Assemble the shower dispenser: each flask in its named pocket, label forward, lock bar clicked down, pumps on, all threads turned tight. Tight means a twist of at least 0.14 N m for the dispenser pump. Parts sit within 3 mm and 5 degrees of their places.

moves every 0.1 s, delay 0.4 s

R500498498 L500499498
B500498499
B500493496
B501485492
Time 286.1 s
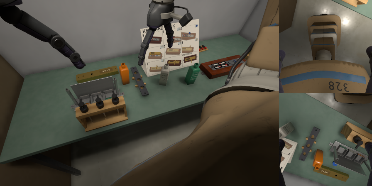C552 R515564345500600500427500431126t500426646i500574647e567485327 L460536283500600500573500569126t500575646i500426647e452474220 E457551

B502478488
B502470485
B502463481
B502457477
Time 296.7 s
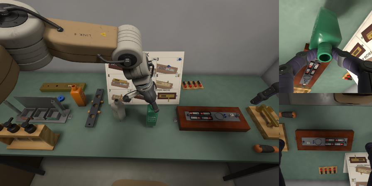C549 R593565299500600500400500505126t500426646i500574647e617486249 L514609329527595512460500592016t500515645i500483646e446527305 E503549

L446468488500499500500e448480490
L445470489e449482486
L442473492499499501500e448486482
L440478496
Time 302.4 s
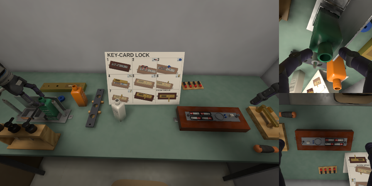C549 R594565299500600500400500505126t500426646i500574647e618486249 L385619342527596512455502589041t500529645i500471646e376533282 E503549

L552488498498501504500
L561492499498501505500
L561494499497501505500
L562495500498501505500e529491525
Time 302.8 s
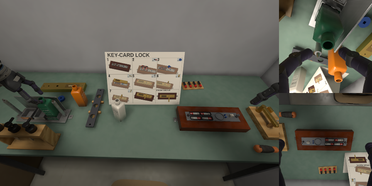C549 R594565299500600500400500505126t500426646i500574647e618486249 L389613342525596511456502590041t500529645i500472646e376530281 E503549

L561495499498501505500e535491527
L561495499498501505500
L561495499497501504500
L560495499497500504500
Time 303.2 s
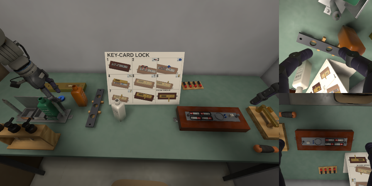C549 R594565299500600500400500505126t500426646i500574647e618486249 L413610342518598508457501590041t500529645i500472646e380528286 E503549

L561495499498500505500e556490522
L560495499498501505500e561490518
L559495499498501505500e563492513
L556496499498501504500e566495508
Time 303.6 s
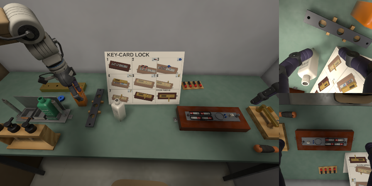C549 R594564299500600500400500505126t500426646i500574647e618486249 L438608342511599504458501591041t500529645i500472646e396524296 E503549

L545496499499501503500e556496502
L533496499500501502500
L519497499500500501500
hold
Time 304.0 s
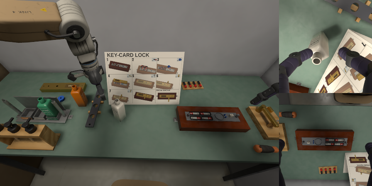C549 R593565299500600500400500505126t500426646i500574647e617486249 L462607342504600501458501591041t500529645i500472646e420521304 E503549

L499499499500500500500
L498499498
L499499498
L499506498
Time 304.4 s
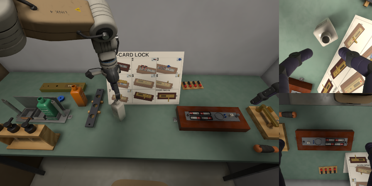C549 R593565299500600500400500505126t500426646i500574647e617486249 L474606343500600500459501591041t500529645i500472646e437520305 E503549

L497517498
L496525498
L496526498501500500500
L497524498
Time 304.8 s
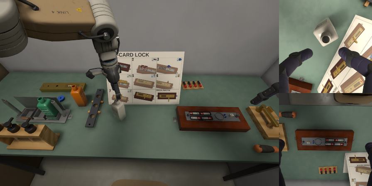C549 R593565299500600500400500505126t500426646i500574647e617486249 L474606343500600500459500591041t500529645i500472646e438520304 E503549

L498520498
L499514498
hold
hold
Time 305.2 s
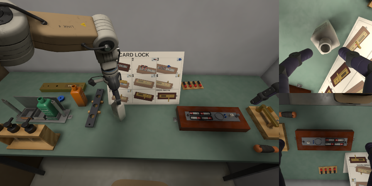C549 R593565299500600500400500505126t500426646i500574647e617486249 L473616342500600500459500591041t500529645i500472646e437526306 E503549

L499498498500500500500
hold
Lt500496500i500504500
hold
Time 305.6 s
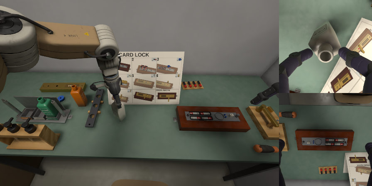C549 R593565299500600500400500505126t500426646i500574647e617486249 L473622342500600500459500591041t500529645i500472646e438530306 E503549

Li500504500
Lt500496500i500504500
Li500504500
Lt500496500i500504500
L498499499t500497500i500504500
Lt500497501i500504501
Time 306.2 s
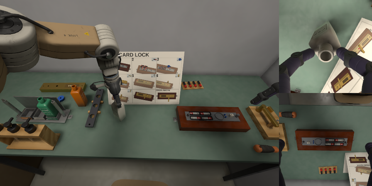C549 R593565299500600500400500505126t500426646i500574647e617486249 L473622342500600500459500591033t500525645i500475646e438530306 E503549

Lt500497501i500504501
Lt500496500i500505500
Lt500499500i500502500
Lt500492497i500513495
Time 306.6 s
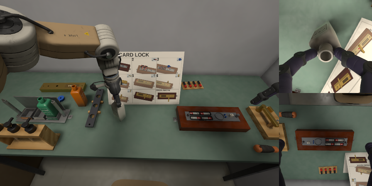C549 R593565299500600500400500505126t500426646i500574647e617486249 L473622342500600500459500591024t500521645i500480646e438530306 E503549

Lt500484493i500524489
Lt500478490i500531483
L499493498i500530484
L499482498i500530484
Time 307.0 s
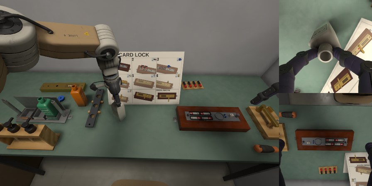C549 R593565299500600500400500505126t500426646i500574647e617486249 L473622342500600500459500591020t500519646i500482647e438530306 E503549

L499470498
L497462498
L494458495500496500500
L487457490500491500500e486467492
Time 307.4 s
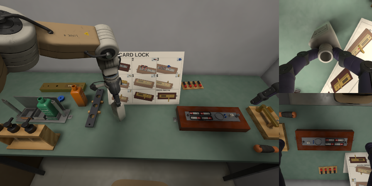C549 R593565299500600500400500505126t500426646i500574647e617486249 L473621342500600500459500591016t500517646i500484646e438529306 E503549

L480461485500486500500e479466490
L474469481499482500500e473471489
L475477481499482500500e474480490
L479483484499485500500e480484491
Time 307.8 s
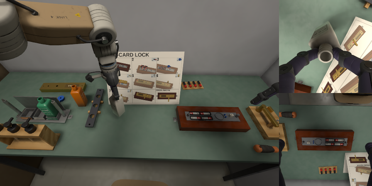C549 R593565299500600500400500505126t500426646i500574647e617486249 L473607342500600501457499590016t500517646i500484646e435521305 E503549

L488490490499491500500e490490494
L494494495
L498498498500499500500
hold
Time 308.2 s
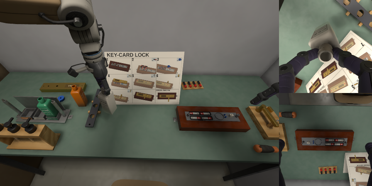C549 R593565299500600500400500505126t500426646i500574647e617486249 L464594335500600501438499578016t500517646i500484646e424508300 E503549

hold
B502503503
B509513513
L498499499 B518526525
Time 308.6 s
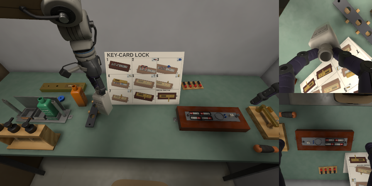C549 R593565299500600500400500505126t500426646i500574647e617486249 L461592333500600500432500573016t500517646i500484646e421505299 E503549

B526537536
B530545543
B531546544
B528541540
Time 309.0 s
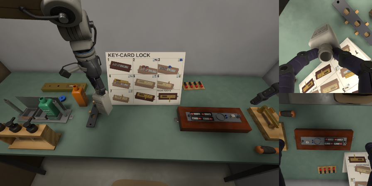C549 R593565299499600500400499505126t500426646i500574647e616486250 L460591333500600501432499573016t500517646i500484646e419505300 E503549

B523533532
B513518518
hold
hold
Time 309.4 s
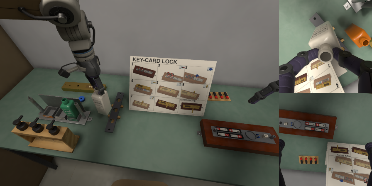C549 R593565299500600499400501505126t500426646i500574647e617486248 L460592333501600500431500573016t500517646i500484646e421505298 E503549

hold
hold
hold
hold
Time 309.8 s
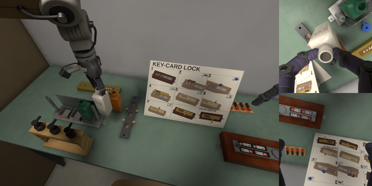C549 R594564298500600500400500505126t500426646i500574647e620486247 L462592332501600500432500573016t500517646i500484646e422505297 E503549

hold
hold
L497486495500499500500
L492474492
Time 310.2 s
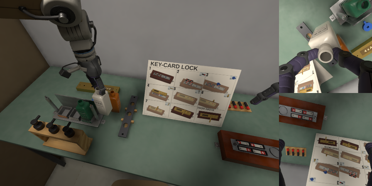C549 R593565299500600500400500505126t500426646i500574647e617486249 L461592333500600500432500573016t500517646i500484646e420505299 E503549

L482462490500498500500e489474482
L471459490500497500500e484471478
L459463494500496500500e477478478
L449474499499496500500e474489482
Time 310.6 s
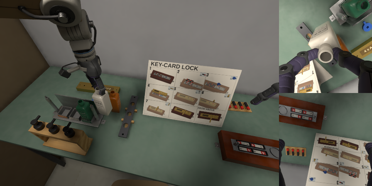C549 R593565299500600500400500505126t500426646i500574647e617486249 L461590333500600500431500573016t500517646i500484646e420504298 E503549

L442486504499496500500e473497486
L441494508500496500500e476501490
L441500510500496501500
L446505512500497501500
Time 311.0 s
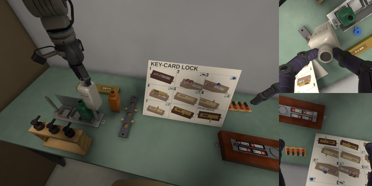C549 R593565299500600500400500505126t500426646i500574647e617486249 L450575330500600501428499570016t500517646i500484646e412494290 E503549

L462518518500497501500
L480533522
L494543516
L499548506
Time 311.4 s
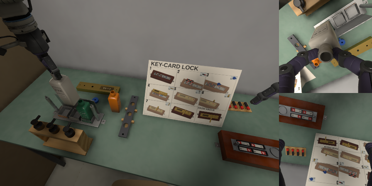C549 R594565299500600500400500505126t500426646i500574647e618486249 L427572333501600500425501566016t500517646i500484646e401494284 E503549

L501547499
L500545497
L500536498e494528510
L501525499e495523507
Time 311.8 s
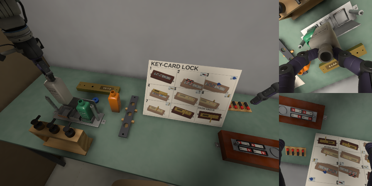C549 R594565299500600500400500505126t500426646i500574647e618486249 L416583340500600499423501564016t500517646i500484646e399502289 E503549

L500513499e498515505
R500499499
hold
L501498498
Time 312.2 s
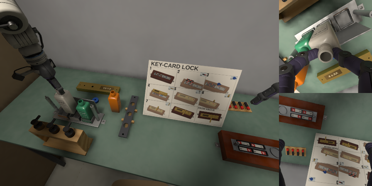C549 R594565299500600500400500505126t500426646i500574647e618486249 L416602340500600500423500564016t500517646i500484646e396513293 E503549

L501500499500499500500
L501506501
L501513503500498501500
L500516503
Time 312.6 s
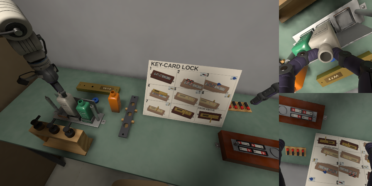C549 R594565299500600500400500505126t500426646i500574647e618486249 L416606340500600500423500564016t500517646i500484646e395516293 E503549

L500515501
L500514499
L500514498e499514503
L500514498e499515503
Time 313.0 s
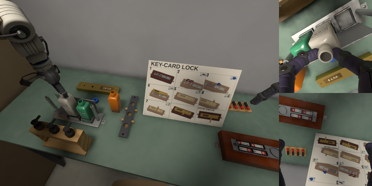C549 R594565299500600500400500505126t500426646i500574647e618486249 L416609341500600500422500562016t500517646i500484646e396518295 E503549

L499513499
L500507499
hold
L500499498
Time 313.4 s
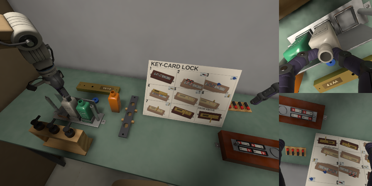C549 R593565299500600500400500505126t500426646i500574647e618486249 L416615342499600500422500562016t500517646i500484646e396523296 E503549

hold
Lt500484493i500523490
Lt500494498i500508497
Lt500501500i500499500
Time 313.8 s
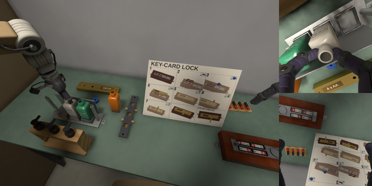C549 R594565299500600500400500505126t500426646i500574647e618486249 L416619342499600500422499562016t500517646i500484646e396525297 E503549

Lt500503500i500497500
Lt500505500i500496500
Lt500512500i500488500
L500499499t500509500i500490500
Lt500505500
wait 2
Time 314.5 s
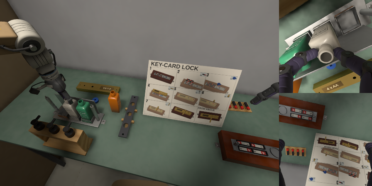C549 R594565299500600500400500505126t500426646i500574647e618486249 L416619342499600500422499562025t500522646i500480646e396526297 E503549

L500496499
L501486499
L506474500
L522472504
L541478509
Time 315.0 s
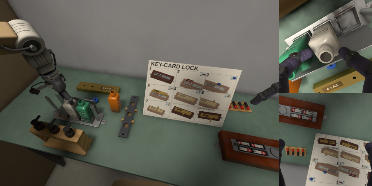C549 R594565299500600500400500505126t500426646i500574647e618486249 L416619342499600500422499562041t500529646i500471646e396526297 E503549

L553487512
L559492514
L560496514
L559496514
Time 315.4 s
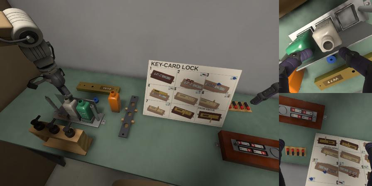C549 R594565299500600500400500505126t500426646i500574647e618486249 L420611343499600500422499562041t500529646i500471646e398521297 E503549

L554496513501500499500
L549496511
L539497509
L527498506
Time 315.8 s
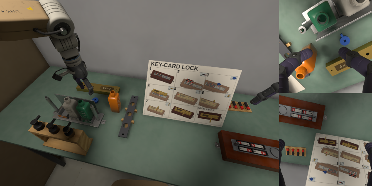C549 R593565299500600500400500505126t500426646i500574647e617486249 L443608349499600500422499562041t500529646i500471646e418521304 E503549

L513498503
L503498499
hold
hold
